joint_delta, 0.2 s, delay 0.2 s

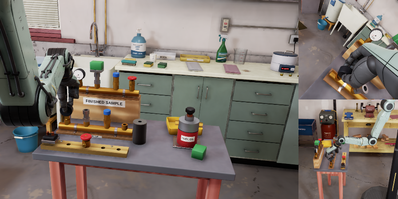R joints -29 13 90 -3 -67 5, 595 297 115, 0 0 -100, 91 42 0, 17, tips 20 36 148, 31 72 150, 9 73 149, -13 51 67. Torso joints 835. Base. Camera -210 -403 530, 87 35 -34, 39 -92 5

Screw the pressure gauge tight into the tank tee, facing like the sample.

R455505489364470729485t505537485i497481493m498482492r500499500 B500500500
